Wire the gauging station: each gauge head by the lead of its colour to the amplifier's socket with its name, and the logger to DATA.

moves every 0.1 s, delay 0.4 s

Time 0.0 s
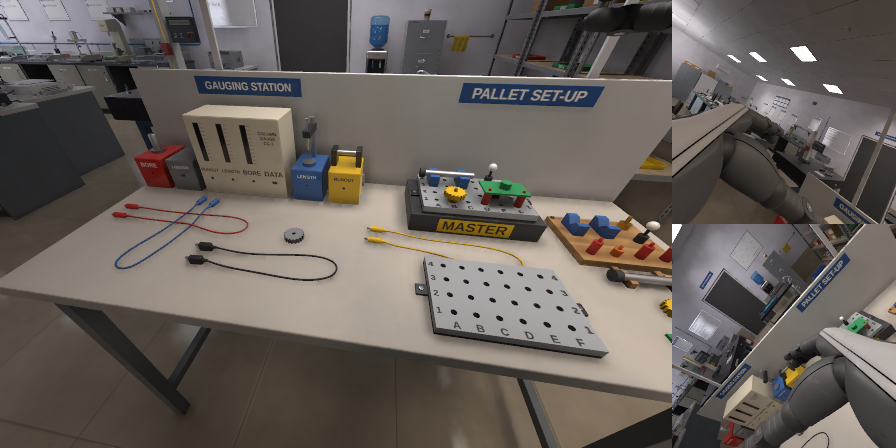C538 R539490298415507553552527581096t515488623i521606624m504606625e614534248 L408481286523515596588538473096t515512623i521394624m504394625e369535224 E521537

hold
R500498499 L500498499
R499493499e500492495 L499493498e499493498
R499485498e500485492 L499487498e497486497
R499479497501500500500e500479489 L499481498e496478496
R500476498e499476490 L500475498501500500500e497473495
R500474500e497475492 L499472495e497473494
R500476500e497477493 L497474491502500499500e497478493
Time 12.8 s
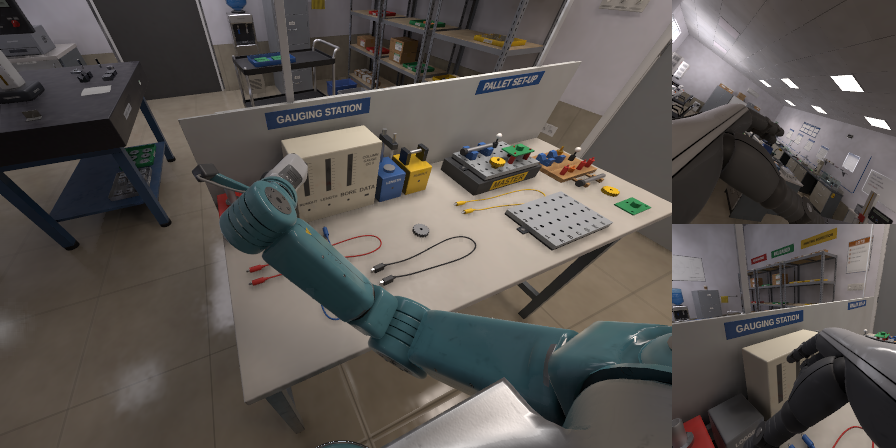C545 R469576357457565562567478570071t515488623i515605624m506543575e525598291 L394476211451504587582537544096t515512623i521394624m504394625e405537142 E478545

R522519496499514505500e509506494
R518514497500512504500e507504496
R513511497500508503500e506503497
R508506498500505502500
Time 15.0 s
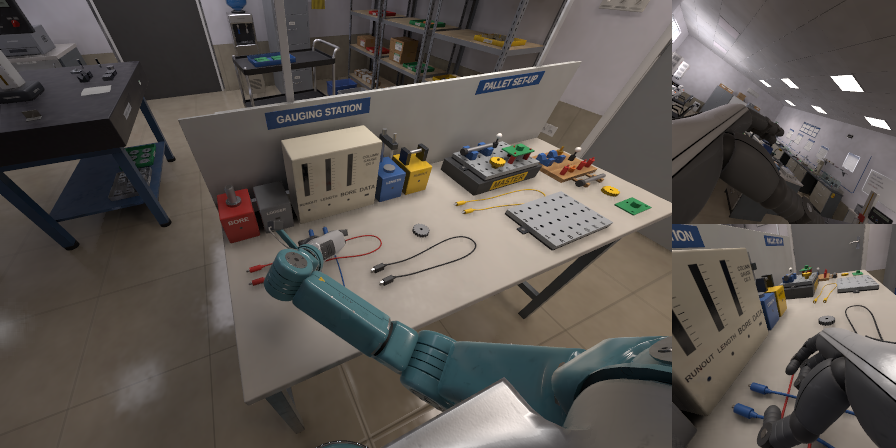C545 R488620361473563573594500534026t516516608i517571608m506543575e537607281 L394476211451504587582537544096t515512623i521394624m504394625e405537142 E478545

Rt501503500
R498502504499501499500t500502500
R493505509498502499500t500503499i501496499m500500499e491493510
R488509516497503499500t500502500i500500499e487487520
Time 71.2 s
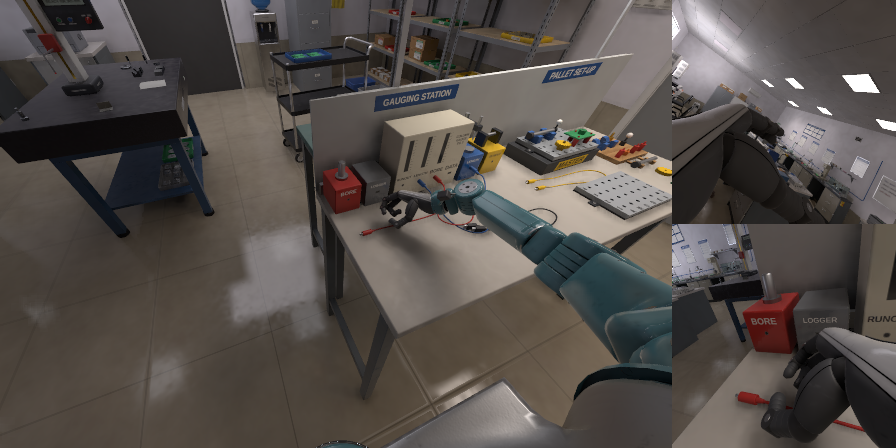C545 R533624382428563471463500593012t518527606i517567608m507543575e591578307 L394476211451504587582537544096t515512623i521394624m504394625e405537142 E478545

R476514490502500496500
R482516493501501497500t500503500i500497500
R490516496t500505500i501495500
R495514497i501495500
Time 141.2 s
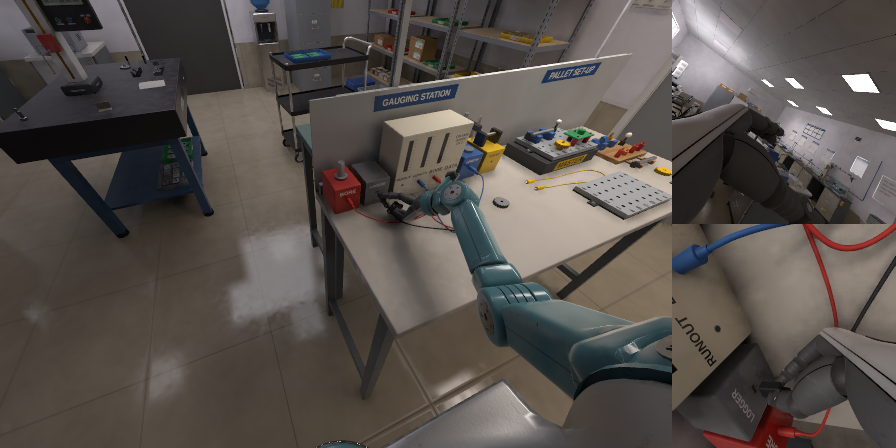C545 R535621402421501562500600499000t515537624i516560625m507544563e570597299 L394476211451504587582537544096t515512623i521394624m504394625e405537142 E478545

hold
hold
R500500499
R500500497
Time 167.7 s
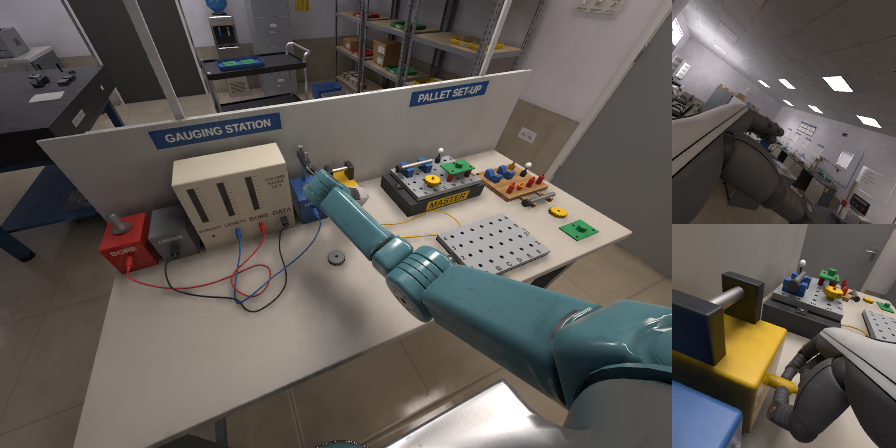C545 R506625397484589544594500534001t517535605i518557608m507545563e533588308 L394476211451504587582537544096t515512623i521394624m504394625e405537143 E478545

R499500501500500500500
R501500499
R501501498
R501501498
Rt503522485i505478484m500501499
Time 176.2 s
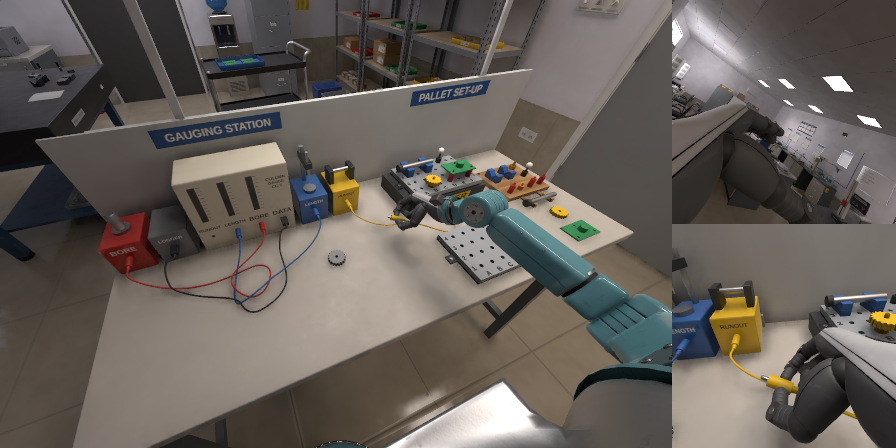C545 R536617374433574502507504600001t517534606i519557608m507545563e603587285 L394476211451504587582537544096t515512623i521394624m504394625e405537142 E478545

R488492503498519496500
R489494503498519496500t502511494i503488493m500501499
R489496504498519496500t501509496i502490494
R488498504499519496500t501506497i501493496
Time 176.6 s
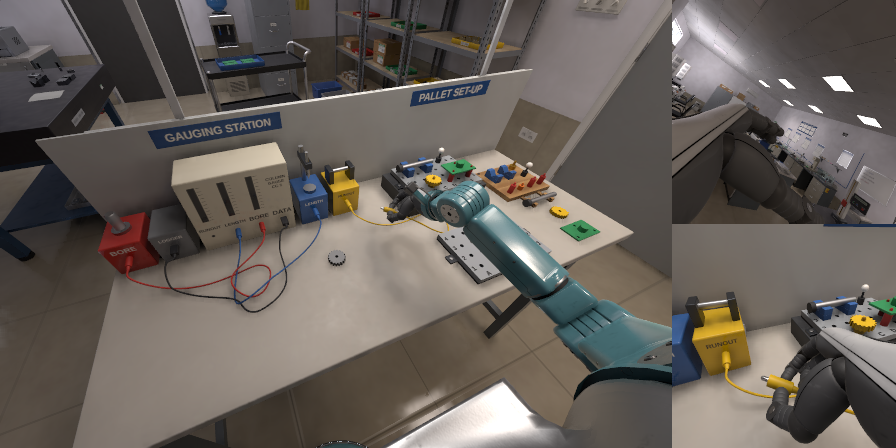C545 R531612376439578517534506594001t517534606i519557608m507545563e595593286 L394476211451504587582537544096t515512623i521394624m504394625e405537142 E478545

R488499504499518496500
R488499503498518496500
R488500503498519496500
R488500504498519496500
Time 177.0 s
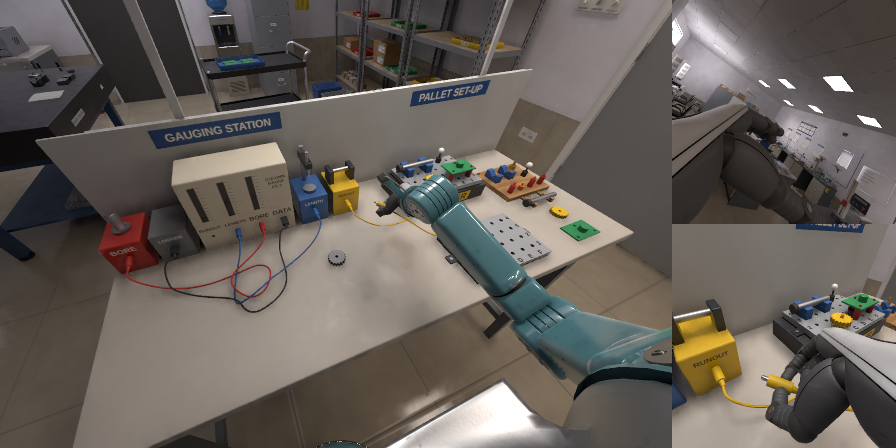C545 R528610377449581529556506583002t518534606i518557608m507545562e583598291 L394476211451504587582537544096t515512623i521394624m504394625e405537142 E478545

R489500504498517496500e469495514
R490499504498516497500e472493513
R492499503499514497500
R493500502499510498500
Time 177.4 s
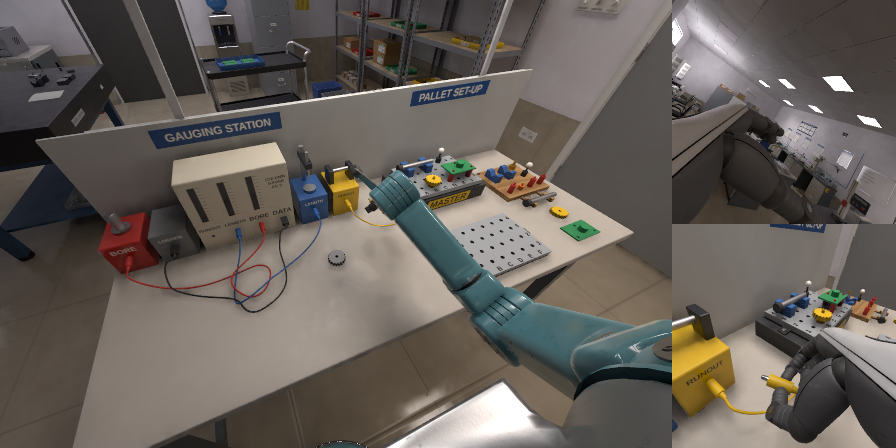C545 R523610379462584539576504565002t518534606i518557608m507546562e568600296 L394476211451504587582537544096t515512623i521394624m504394625e405537142 E478545

R496500501500505499500
R499500500500502499500
R500500500
hold
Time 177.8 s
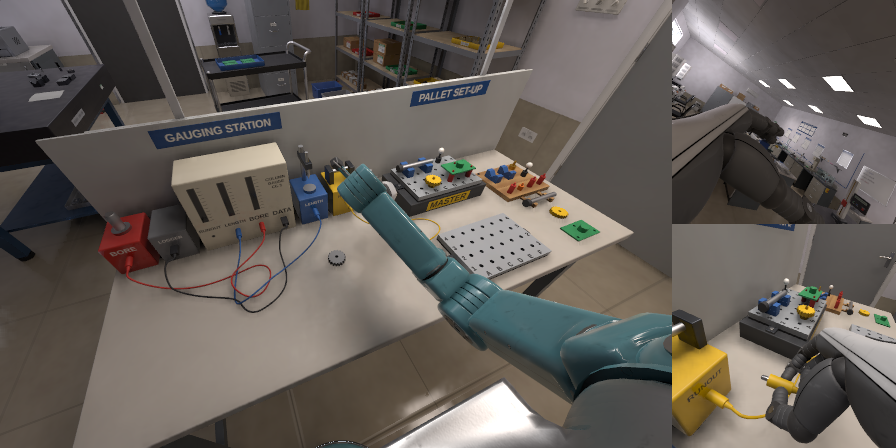C545 R519609381477587545590501544002t518534606i518557608m507546562e556598301 L394476211451504587582537544096t515512623i521394624m504394625e405537142 E478545

hold
hold
B500504500
B500514500
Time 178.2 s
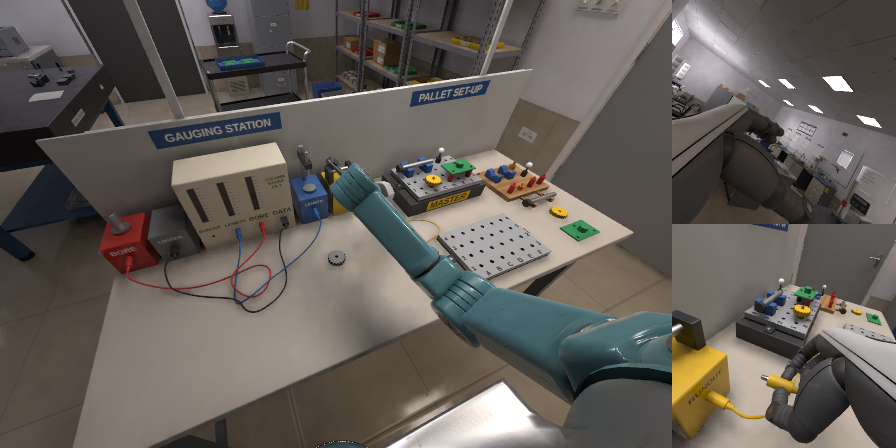C545 R519609381480587545591500541002t518534606i518557608m507546562e553597302 L394476211451504587582537544096t515512623i521394624m504394625e405537142 E478545

B500525500
R498499499500500500500 B500535500
B500544500
B500551500
B500557500
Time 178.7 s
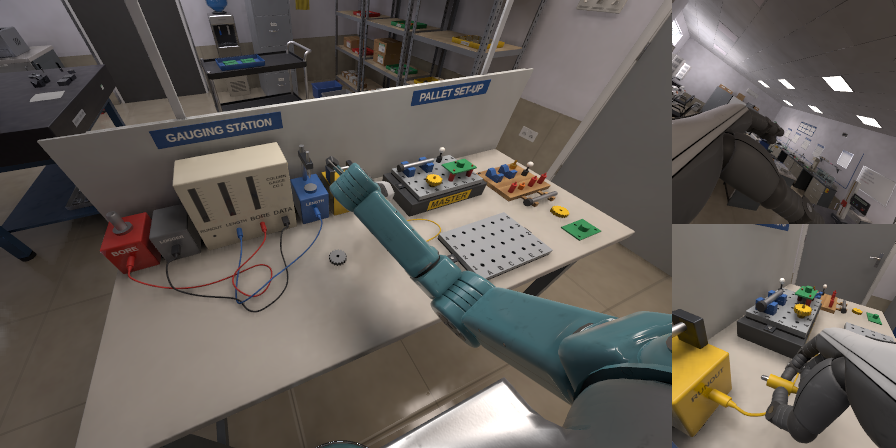C545 R518610381479587545591500541002t518534606i518557608m507546562e552597301 L394476211451504587582537544096t515512623i521394624m504394625e404537142 E478545

Rt501505498i502492495 B500562500
B500566500
B500568500
B500567500
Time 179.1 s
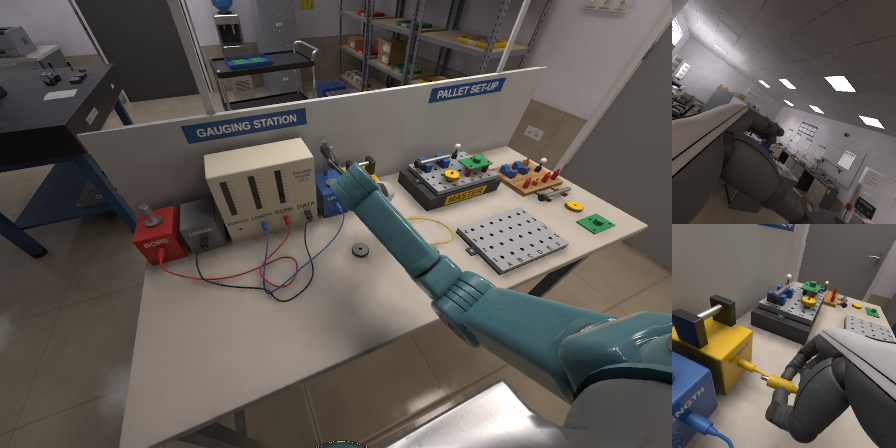C545 R519610381479587545591501541002t518534606i518557608m507546562e550597300 L394476211451504587582537544096t515512623i521394624m504394625e402537141 E478545

B500565500
R500500500 B500562500
B500558500
B500552500
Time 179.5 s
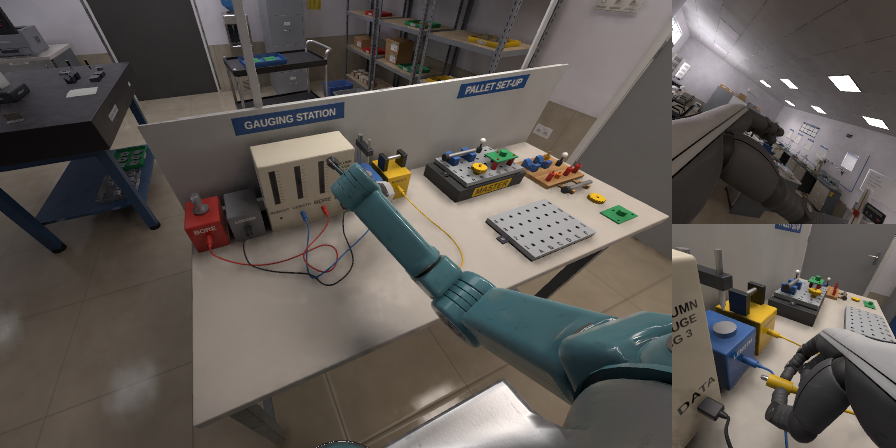C545 R519609381479587545591500541002t518534606i519557607m507546562e553597302 L394476211451504587582537544096t515512623i521394624m504394625e405537142 E478545

B500545500
B500536500
B500526500
B500516500
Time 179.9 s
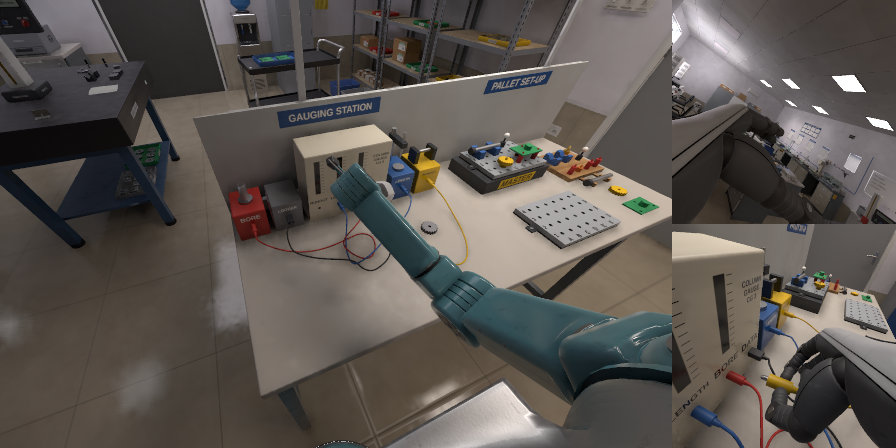C545 R519609381480587545591500541002t518534606i519557607m507546562e553597302 L394476211451504587582537544096t515512623i521394624m504394625e405537142 E478545

hold
hold
hold
hold
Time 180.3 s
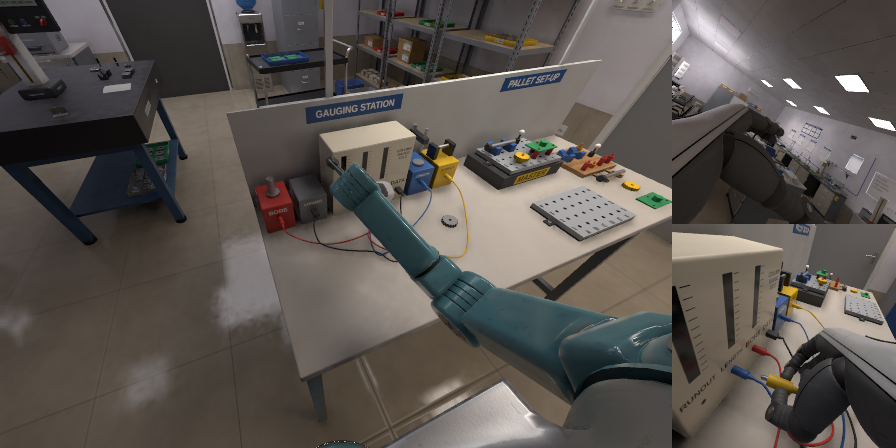C545 R519609381480587545591500541002t518534606i519557607m507546562e553597302 L394476211451504587582537544096t515512623i521394624m504394625e405537143 E478545

hold
hold
hold
R497505502500501500500
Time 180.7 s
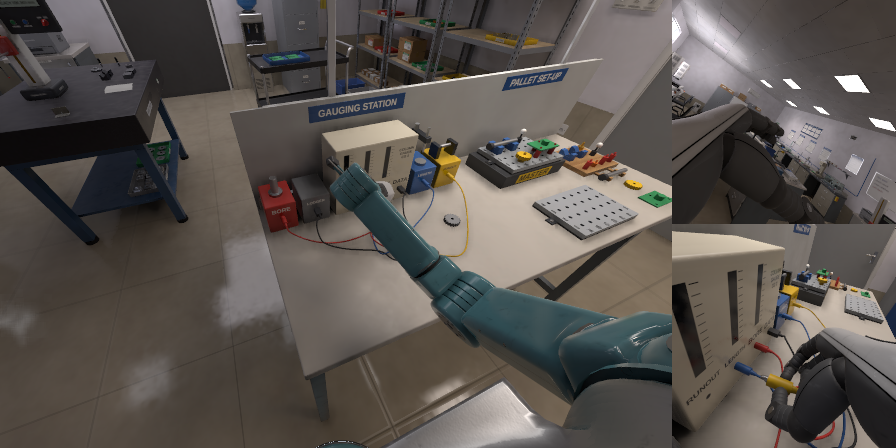C545 R519610381479587545591500541002t518534606i519557607m507546562e553597302 L394476211451504587582537544096t515512623i521394624m504394625e405537142 E478545

R492511504499502500500
R486519507499504499500
R483525510499504499500
R484526511499504499500
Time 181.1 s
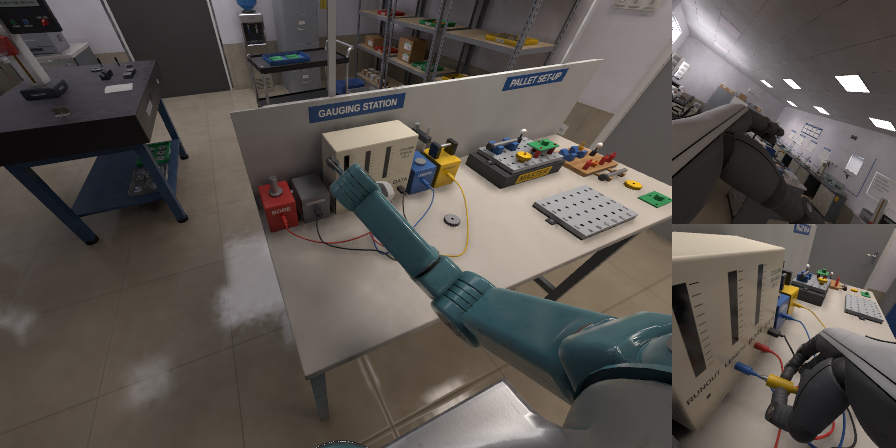C545 R519609381479587545591500541002t518534606i519557607m507546562e553597302 L394476211451504587582537544096t515512623i521394624m504394625e405537142 E478545

R486523511499503500500t502508497i501490495
R490516510500502500500t502510496i502489494
R494511508t502511495i502488493
R498505505
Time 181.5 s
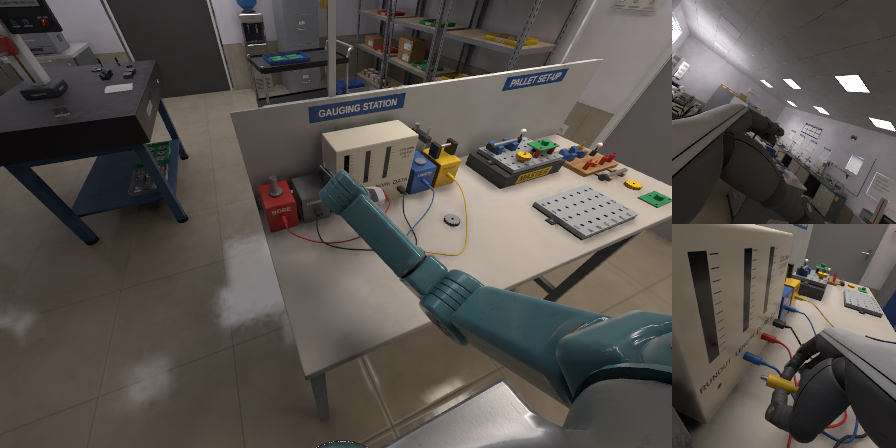C545 R514617384482588545593500537002t518534606i519557607m507546562e547596302 L394476211451504587582537544096t515512623i521394624m504394625e405537142 E478545

Rt502506498i497492495
R500500500
hold
Rt502507496i500492495
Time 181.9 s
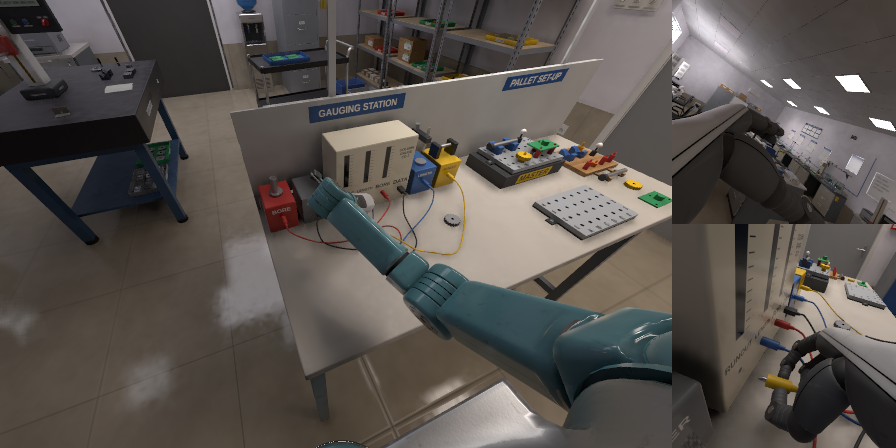C545 R510624388484588545594500534002t518534606i524556608m507546562e541594303 L394476211451504587582537544096t515512623i521394624m504394625e405537142 E478545

hold
hold
R500500501
R499500505500499500500t501511495i502490494m500499501
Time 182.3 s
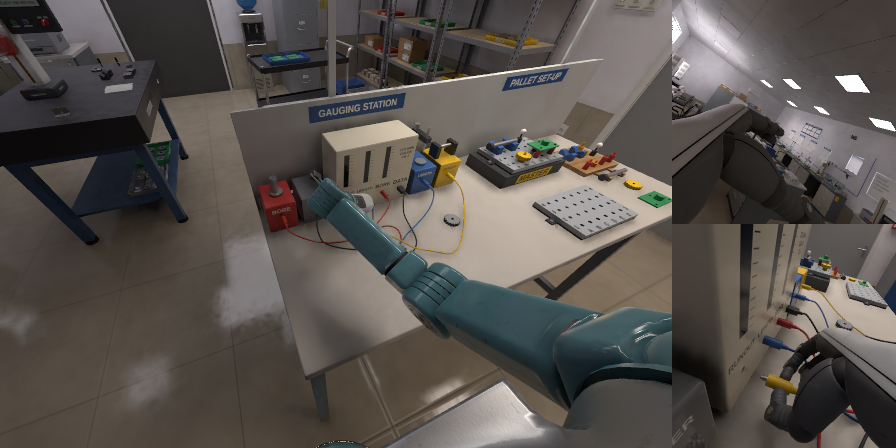C545 R510625389484588545594500534003t519533607i520556608m507546562e540594304 L394476211451504587582537544096t515512623i521394624m504394625e405537142 E478545

R497500510500497500500t501512494i502489493
R496500512499497500500t501513494i501487492
R497500511499497500500
R498500509
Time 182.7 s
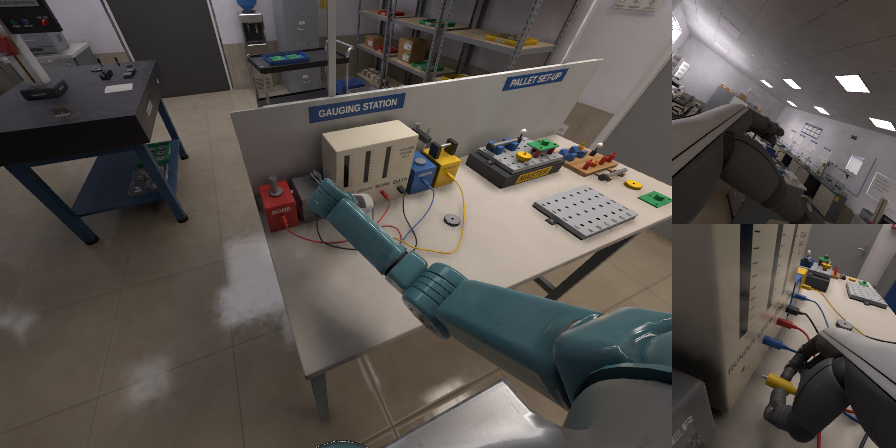C545 R510625389484588545594500534003t519533607i519556607m507546562e540594304 L394476211451504587582537544096t515512623i521394624m504394625e405537142 E478545

R498500507t503513494
R497500505
R496499505500501500500
R495498506500502500500t503516492i503485491
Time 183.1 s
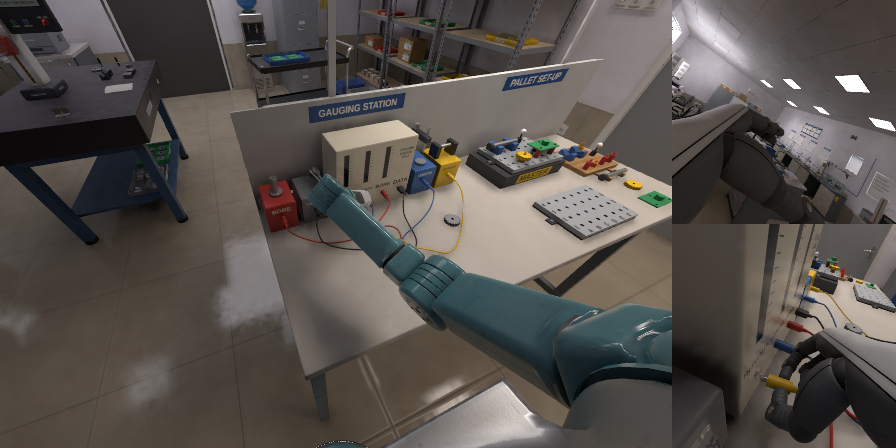C545 R508625393482588543593500537002t518534606i520556607m507545563e539591306 L394476211451504587582537544096t515512623i521394624m504394625e405537142 E478545

R495498508500502500500t503518491i503483489
R494499509501503500500t504521488i504481487
R494498509t505523487i505479485
R494498508501501500500t504524484i505477483
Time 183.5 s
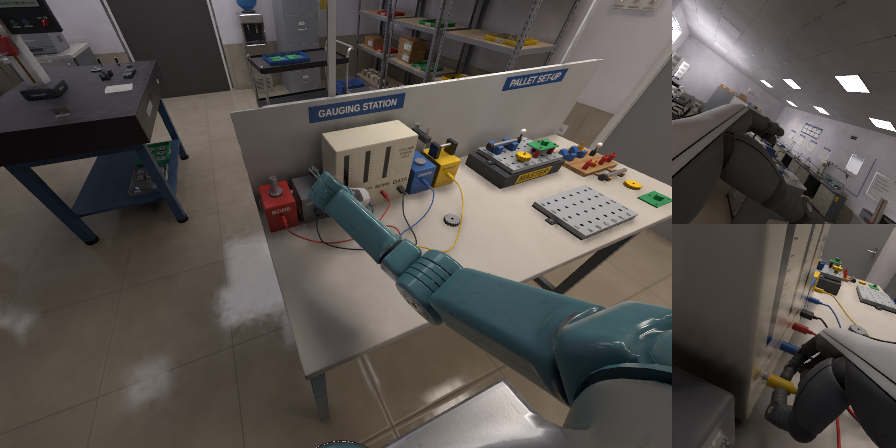C545 R507625395483589543593500537002t518534606i519556607m507545563e537589308 L394476211451504587582537544096t515512623i521394624m504394625e405537143 E478545

Rt505525483i506476482
hold
hold
R498499503
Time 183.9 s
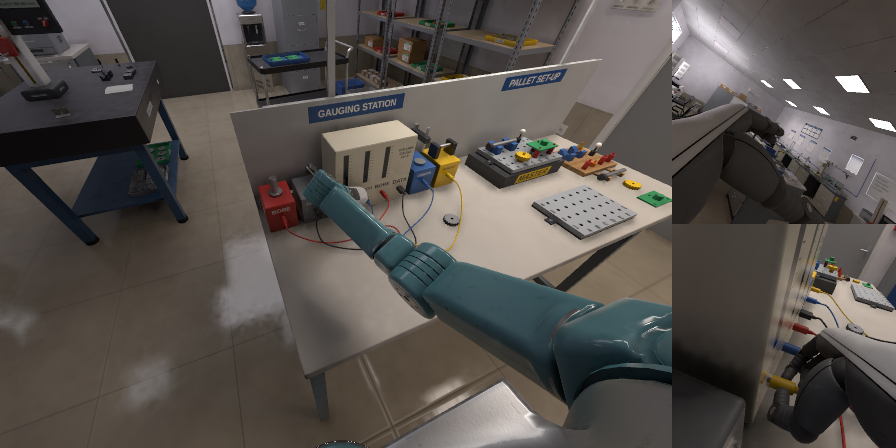C545 R506625397485589544594500533001t516535605i519556607m507545563e534587309 L394476211451504587582537544096t515512623i521394624m504394625e405537143 E478545

R499499501500500500500
R500500499
R501500498
hold
